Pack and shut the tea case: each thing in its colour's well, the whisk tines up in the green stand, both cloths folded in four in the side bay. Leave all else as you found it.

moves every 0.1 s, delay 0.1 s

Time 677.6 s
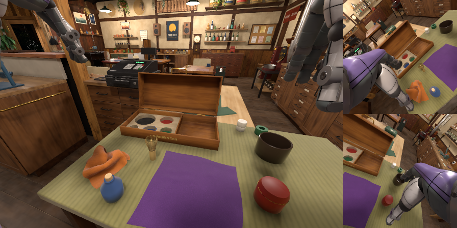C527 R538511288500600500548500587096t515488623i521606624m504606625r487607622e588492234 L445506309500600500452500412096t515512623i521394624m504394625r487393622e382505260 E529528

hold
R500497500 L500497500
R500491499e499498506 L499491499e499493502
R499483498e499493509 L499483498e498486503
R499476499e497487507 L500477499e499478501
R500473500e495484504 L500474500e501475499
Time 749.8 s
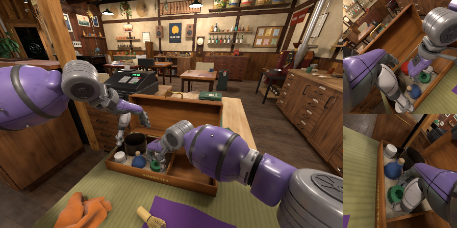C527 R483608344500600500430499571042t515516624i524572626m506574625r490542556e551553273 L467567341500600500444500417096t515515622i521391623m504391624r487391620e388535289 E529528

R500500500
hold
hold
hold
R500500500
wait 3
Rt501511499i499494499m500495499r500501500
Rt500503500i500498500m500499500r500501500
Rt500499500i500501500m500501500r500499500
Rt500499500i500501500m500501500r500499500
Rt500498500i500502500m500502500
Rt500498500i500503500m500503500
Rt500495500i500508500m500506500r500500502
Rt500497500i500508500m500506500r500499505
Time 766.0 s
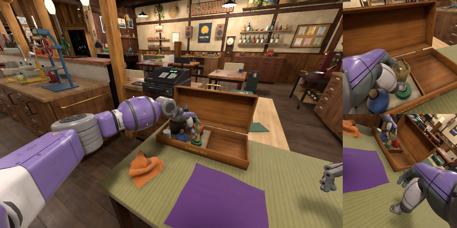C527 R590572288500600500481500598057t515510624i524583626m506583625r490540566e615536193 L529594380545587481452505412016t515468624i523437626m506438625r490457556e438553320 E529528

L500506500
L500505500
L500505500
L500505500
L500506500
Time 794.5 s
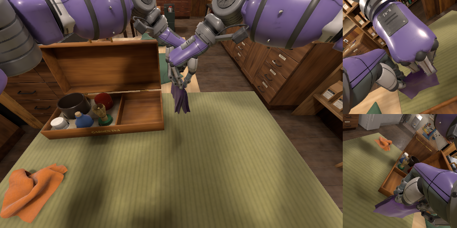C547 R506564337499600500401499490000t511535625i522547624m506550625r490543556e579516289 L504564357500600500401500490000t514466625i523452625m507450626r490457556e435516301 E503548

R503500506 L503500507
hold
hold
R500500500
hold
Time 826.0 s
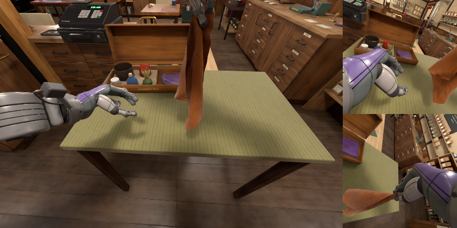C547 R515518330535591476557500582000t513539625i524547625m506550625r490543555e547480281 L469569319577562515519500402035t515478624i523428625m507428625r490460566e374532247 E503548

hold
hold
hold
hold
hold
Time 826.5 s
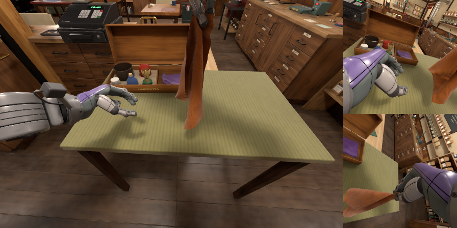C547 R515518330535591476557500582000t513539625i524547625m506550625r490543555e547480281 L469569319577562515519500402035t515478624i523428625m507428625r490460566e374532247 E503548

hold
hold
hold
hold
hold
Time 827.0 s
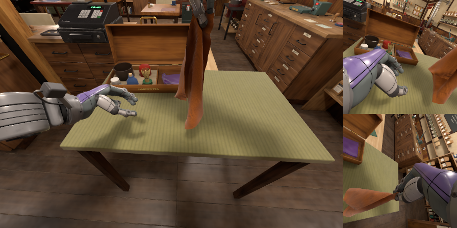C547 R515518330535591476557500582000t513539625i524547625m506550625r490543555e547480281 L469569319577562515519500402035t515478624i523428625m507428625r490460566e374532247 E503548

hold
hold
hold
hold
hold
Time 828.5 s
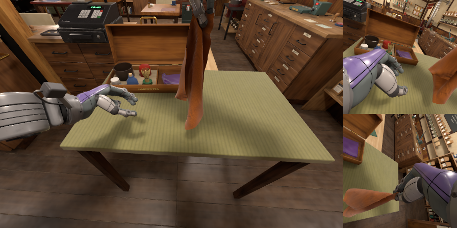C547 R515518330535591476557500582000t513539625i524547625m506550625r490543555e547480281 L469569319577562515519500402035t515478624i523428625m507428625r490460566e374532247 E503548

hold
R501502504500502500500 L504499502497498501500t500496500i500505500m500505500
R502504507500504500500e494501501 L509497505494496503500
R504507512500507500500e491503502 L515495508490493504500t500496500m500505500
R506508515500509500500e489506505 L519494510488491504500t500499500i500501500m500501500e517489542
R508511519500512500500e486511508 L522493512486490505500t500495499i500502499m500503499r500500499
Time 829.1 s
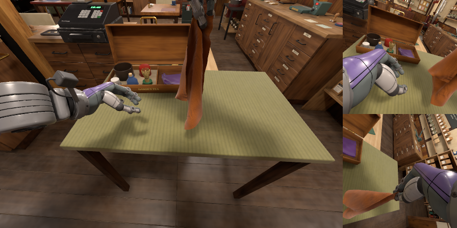C547 R516520333534591474561500579000t513539625i524547625m506550625r490543555e545481281 L473568320574565514525492403027t515475624i523433625m506433625r490460566e377531254 E503548

R509513522500513500500e481514509 L523492513487490505500t500501500i501500500m500501500r501500500
R509514524500514500500e477518509 L523492511493490502500t500496500i500502500m500503500r500500499
R508513523500514500500e473521510 L521493510499490499500t500501501i500500501m500499501r500500501
R507510520501512499500e473521508 L517495508506490496500t500497500i500501500m500501500r499500500
R506509517501510499500e473522507 L515497506510489494500t500501500i500499500m500498500
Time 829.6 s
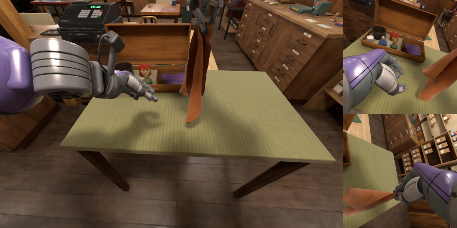C547 R520526344526590466579501562000t513539625i524547625m506550625r490543555e534489286 L484565326569571516542478412022t515472624i524434625m506435625r490460566e389525275 E503548

R505507512501508500500e476520506 L514497505512489492500m500499500
R503505509501506500500e479519503 L515497506513489492500
L516497506513489492500e521522519
L517497506513490492500e523530518
R501500500 L518497506513490492500e528532518
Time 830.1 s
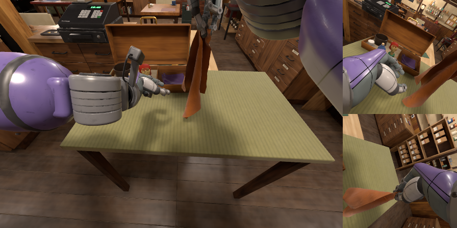C547 R522529350522591464586500551000t513539625i524547625m506550625r490543555e523499288 L492562331571556543557490419024t515473624i524433625m507434625r489460566e399532285 E503548

L518496507513489492500e530534516
L518497508513489492500e533534514
L518497508512489492500e533533511
L516497507511491493500e531531506
L514497505509493494500e526528502
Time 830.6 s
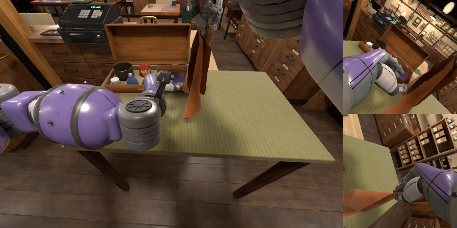C547 R522529350522591464586499551000t513539625i524547625m506550625r490543555e523499288 L502560336567533567571498430024t515473624i524433625m507434625r489460566e415549293 E503548

L509499503506495496500e517520500
L505499502504497498500e510513499
Le504508498
hold
hold
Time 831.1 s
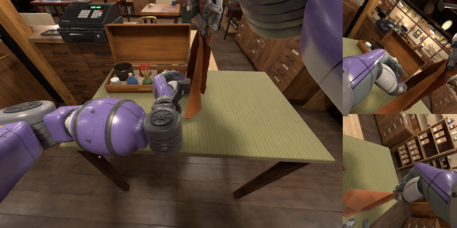C547 R522529350522591464586499551000t513539625i524547625m506550625r490543555e523499288 L506558338563521575577500436024t515473624i524433625m507434625r489460566e423559293 E503548

hold
hold
hold
hold
hold
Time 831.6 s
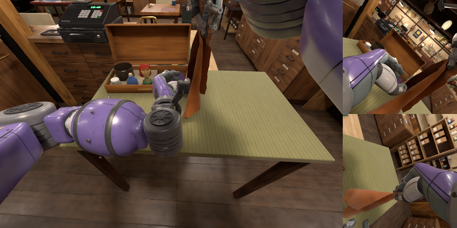C547 R522529350522591464586499551000t513539625i524547625m506550625r490543555e523499288 L506558338563521575577500436024t515473624i524433625m507434625r489460566e423559293 E503548

hold
hold
hold
hold
hold
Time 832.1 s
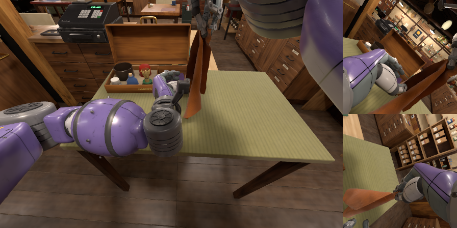C547 R522529350522591464586499551000t513539625i524547625m506550625r490543555e523499288 L506558338563521575577500436024t515473624i524433625m507434625r489460566e423559293 E503548

hold
hold
hold
hold
hold
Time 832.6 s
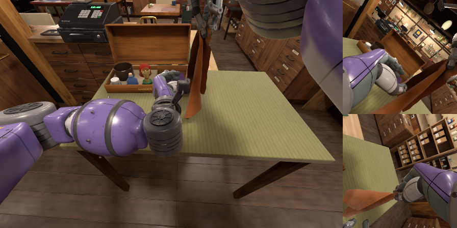C547 R522529350522591464586499551000t513539625i524547625m506550625r490543555e523499288 L506558338563521575577500436024t515473624i524433625m507434625r489460566e423559293 E503548

hold
hold
L501500502
L504500507e505504500
L508500513e509510498
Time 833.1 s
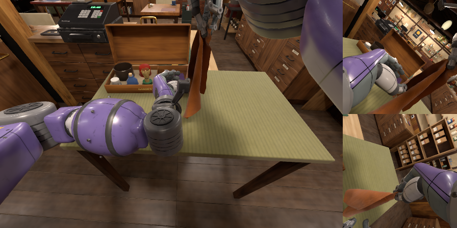C547 R522529350522591464586499551000t513539625i524547625m506550625r490543555e523499288 L506558338563521575577500436024t515473624i524433625m507434625r489460566e424559293 E503548

L510501516e510514497
L508502517e510514496
L505503516e508514495
L503503516e506514494
L503505515e506515493
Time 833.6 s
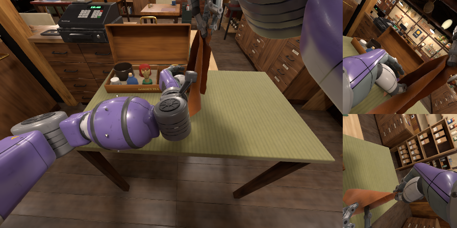C547 R522529350522591464586499551000t513539625i524547625m506550625r490543555e523499288 L510559347563522575577500436024t515473624i524433625m507434625r489460566e428566291 E503548

L502508513e506515493
L500513508e504518490
L499517503e503521486
L498520499e502522483
L497520498e501521483
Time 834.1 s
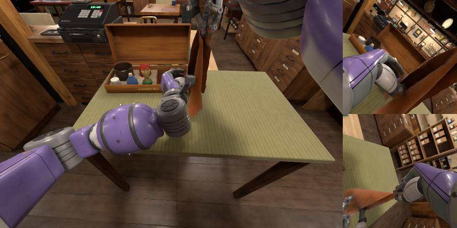C547 R522529350522591464586499551000t513539625i524547625m506550625r490543555e523499288 L511565351563522575577500436024t515473624i524433625m507434625r489460566e430575286 E503548

L497519498e502521483
L498516499e503518484
L499509499
hold
L500500500
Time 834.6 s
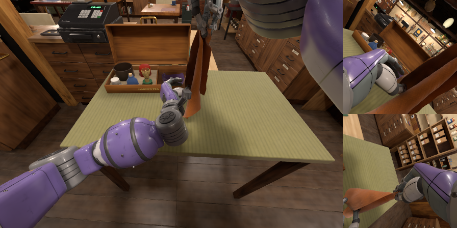C547 R522529350522591464586499551000t513539625i524547625m506550625r490543555e523499288 L510573351563521575577500436024t515473624i524433625m507434625r489460566e431584278 E503548

hold
hold
hold
hold
hold
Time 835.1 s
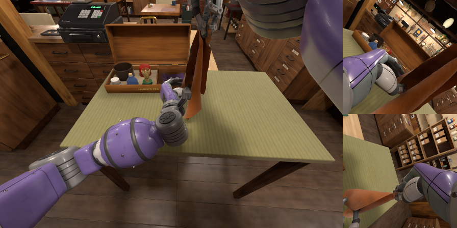C547 R522529350522591464586499551000t513539625i524547625m506550625r490543555e523499288 L510573351563521575577500436024t515473624i524433625m507434625r489460566e431584278 E503548

hold
hold
hold
hold
hold
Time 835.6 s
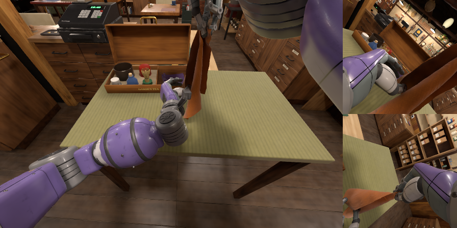C547 R522529350522591464586499551000t513539625i524547625m506550625r490543555e523499288 L510573351563521575577500436024t515473624i524433625m507434625r489460566e431584278 E503548

hold
Lt500497500i500504500m500504500
Lt500496500i500505500m500505500
Lt500496500i500505500m500505500
Lt500496500i500505500m500505500
Li500505500m500505500
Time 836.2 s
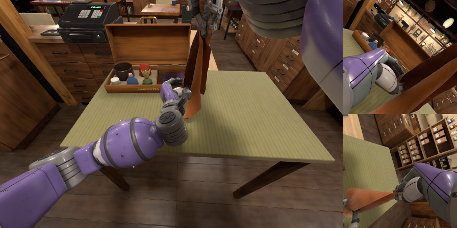C547 R522529350522591464586499551000t513539625i524547625m506550625r490543555e523499288 L510573351563521575577500436016t515469624i524438625m507438625r489460566e431584278 E503548

Lt500497500i500505500m500506500
Lt500497500i500505500m500506500
Lt500496500i500505500m500506500
Li500506500m500506500
Lt500496500i500506499m500506499
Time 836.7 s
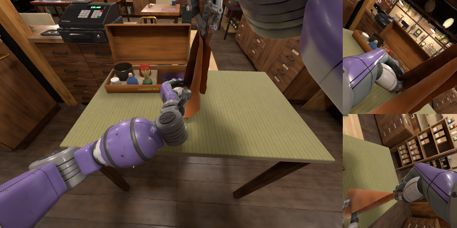C547 R522529350522591464586499551000t513539625i524547625m506550625r490543555e523499288 L510573351563521575577500436003t515465624i524445626m507447626r489460566e431584278 E503548

Lt499496501i500506499
Lt500495500i500505499m500504499
Lt500493499
Lt500492498i498503499m499505498
Lt501485495i497505498m498508496r501500498
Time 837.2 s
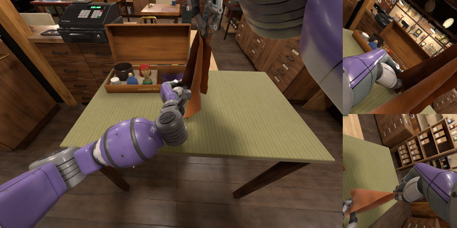C547 R522529350522591464586499551000t513539625i524547625m506550625r490543555e523499288 L510573351563521575577500436000t515464626i525451625m507450627r489460566e431584278 E503548

Lt501480493i497508497m498510495r501500497
hold
Lm499509495r500500497
L499500499i497508497r500500497
R502500498499499501500 L498499497499501501500
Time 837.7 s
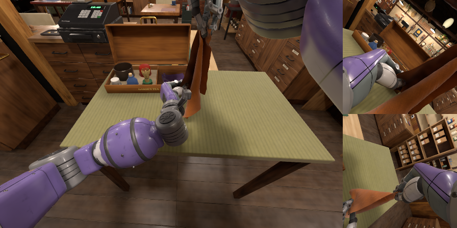C547 R522529350522591464586499551000t513539625i524547625m506550625r490543555e523499288 L510573351563521575577500436000t516461625i524451625m506452626r490460562e431584278 E503548

R503500495499498502500 L497498495497502502500r500500497
R505500493500497503500 L495496494496504504500
R505500490500495505500e533478496 L494495491495505505500r500499497
R506499487499494506500e539482496 L492495489494507506500
R508498485499493507500e542485495 L490494486493508507500
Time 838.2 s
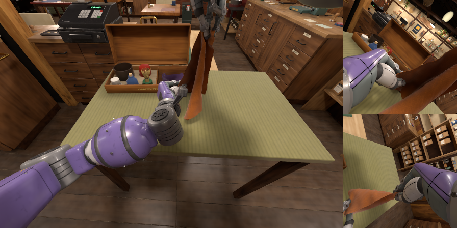C547 R523530348520591464584502554000t513539625i524547625m506550625r490543555e533491287 L508572348565527571574500433000t516461625i524451625m506452626r490460558e427582279 E503548

R509499483499492508500 L489492484492509508500r499499499
R510500480499491508500 L488490482491510510500
R511501479498491509500 L488489481490511510500r500499499
R511502479498490509500 L488490481489512510500r500499499e478476505
R510503480498490509500 L488489481489512511500e480474506
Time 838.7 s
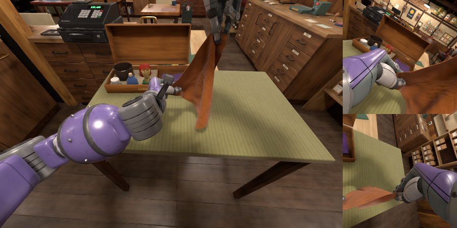C547 R528529338512593465573515567000t513539625i524547625m506550626r490543555e555483282 L502568338570549553560499420000t516461625i524451625m506452626r490458556e416575280 E503548

R509503480499491509500 L489488482490511511500e484475506
R509504479499491509500 L490487482490512510500e487475506
R509505479498491508500 L491486481489512510500
R508506481498491508500 L491486481489512511500
R507506482499491509500e531512491 L492485482489511511500
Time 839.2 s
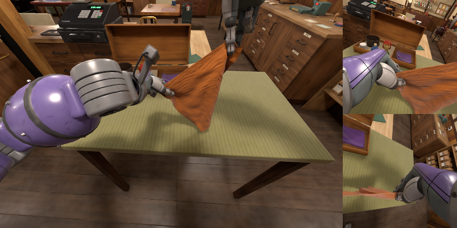C547 R532531328504594465558526577000t513539625i524547625m506550626r490543555e575483275 L497563328568568529544494410000t516461625i524451625m506452626r490457555e408562283 E503548

R507507480498490509500e531516492 L493485482489511510500
R507507480498491508500e529517492 L495485482489512510500
R506507481499491508500e527519492 L495485482490512510500
R505508481499491508500e526520492 L495485482490512510500e501471509
R504508480498491508500 L496485481489511510500e500466508
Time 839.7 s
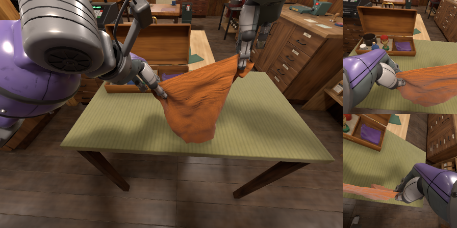C547 R536535316495593463537536586000t513539625i524547625m506550626r490543555e591491270 L492555316555584499525482405000t515461625i524451625m506452626r490457555e407550288 E503548

R503507480498491509500 L496485481489511511500e500464507
R503507479498490509500e522520489 L497485480489512511500e504466507
R503507480498491509500e520523491 L498486481490512510500e505469506
R503507482499492507500e517519490 L499487483491510509500e505471504
R502506484499492506500 L498488485492509508500e505472502
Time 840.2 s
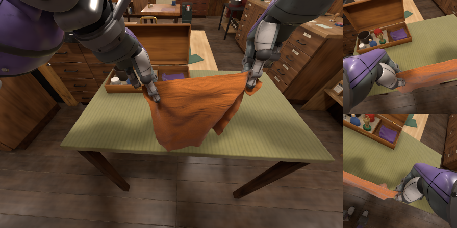C547 R537539305488591459515542589000t513539625i524547625m506550626r490543555e603501264 L489547305535590473510468406000t516461625i524451625m506452626r490457555e408532292 E503548

R501504487499494506500 L498490487493508507500e503474500
R500503489499495505500 L499492489494506505500e504480500
R500503492499496504500 L500494492495504504500e503484500
R500503494499497503500 L500496495497504503500e502489499
L500498497498502502500e500489498
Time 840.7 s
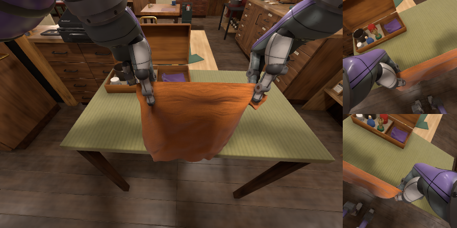C547 R538541298484589457501544590000t513539625i524547624m506550626r490543555e609506260 L488542298520589458502457410000t515460625i524451625m506453626r490457555e410520292 E503548

R500501499 L500499498499501501500
hold
R500500500
hold
hold
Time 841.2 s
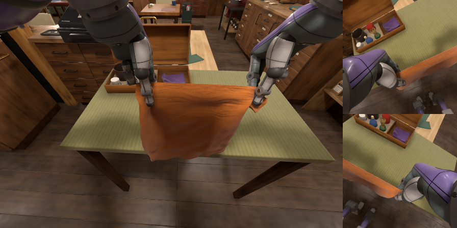C547 R538542297483588456500544590000t513539625i524547624m506550626r490543555e610507259 L488542297517588456501456410000t515460625i524451625m506453626r490457555e410517292 E503548

hold
hold
hold
R500510499 L500510500e495499497
R500521498 L500521499e492500495
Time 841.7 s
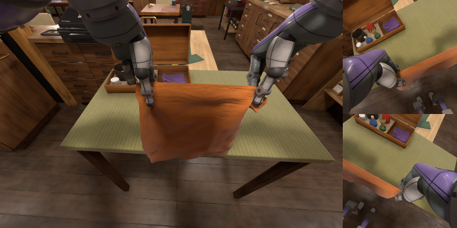C547 R538542297483588456500544590000t513539625i524547624m506550626r490543555e609507259 L488542297517588456501456410000t515460625i524451625m506453626r490457555e410517292 E503548

R501531499 L499531499499500500500e491508496
R501535502e502508499 L499535502e493516498
R500535510502500500500e501514504 L500535510502500500500
R499530519505500500500e500515507 L500530519506500500500
R500521527508500501500 L499521527509500500500
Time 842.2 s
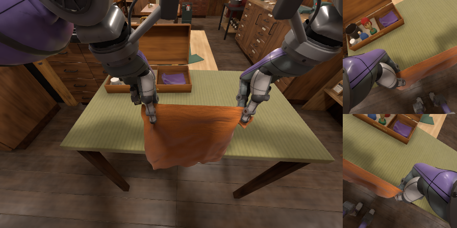C547 R538557299483589457500544590000t513539625i524547624m506550626r490543555e611512259 L488557298517589457501456410000t515460625i524451625m506453626r490457555e407522290 E503548

R500514533510500500500 L499514533510500500500
R500510535511500500500 L499510535510499500500
R499510536511500500500 L500510536511500500500
R500510536511500500500 L500510536511500500500
R500512537511500500500e494503509 L499511537511500500500
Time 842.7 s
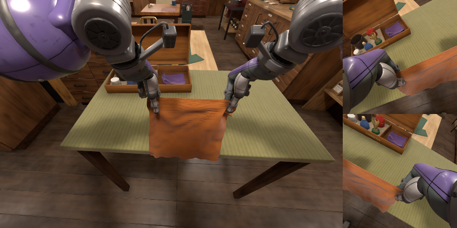C547 R537566316483595472499528596000t512539625i523547624m506550626r490543555e609517264 L488566316517595472501472404000t515461625i524451625m506453625r490457555e406528291 E503548

R500513536511500501500e494505509 L499514536511500500500
R499514535511500501500 L499515534510500500500
R500516534510500500500 L500516533510499500500
R500518533510500500500 L500518533510499500500
R500518534510501500500 L500518534510500500500
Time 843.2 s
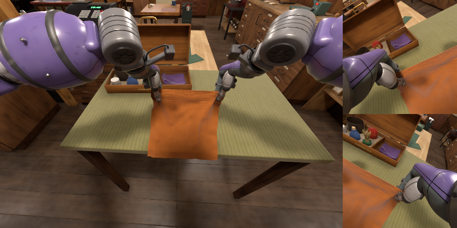C547 R537574336483598490499510599000t512539625i523546624m506550626r490543555e606521269 L487573335516598490501490401000t515461625i524451625m506453625r490457555e408533292 E503548

R499517533510501500500 L499517534510500500500
R499515534510500501500e490508511 L499515534510500500500
R499513535511500501500 L500513535511500499500
R500510537511500500500 L500510536511500499500
R500509537511501500500 L500509536511500500500
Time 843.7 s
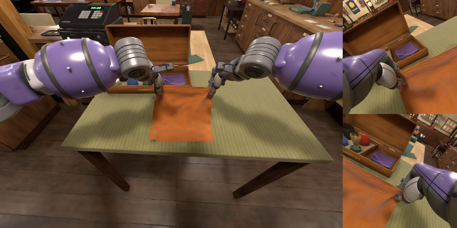C547 R537583355483598508499492600000t512539625i523546624m506550626r490543555e601528276 L487583355516598508501508400000t515461625i524451625m506453625r490457555e411540293 E503548

R500505536511501500500 L499505536511500500500
R500504532510500501500 L500505532510500500500
R500503526508500501500 L500503526508499499500
R500502519506500500500 L500502518505499499500e506502504
R500500510e496501504 L500500509503500500500
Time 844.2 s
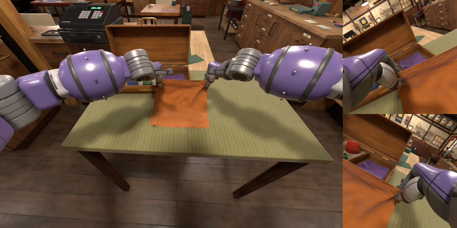C547 R537587373482595524499475597000t512539625i523546624m506550626r490543555e595534281 L487587373516596525501525403000t515461625i524451625m506453625r490457555e416545294 E503548

R500500503e499497501 L500500503
hold
hold
hold
hold
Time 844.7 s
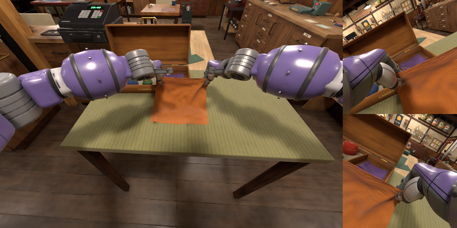C547 R537586375483595527499473596000t512539625i523546624m506550625r490543555e593533282 L487586375516595527501527404000t515461625i524452625m506453625r490457555e417544295 E503548

R499502491501504500500 L499501492501499500500
R497503482501507499500 L498502484501498500500
R496504473501510498500 L496504476502497501500
R494505470502513498500 L495506473502496501500
R494508468502514498500 L496508472502496501500
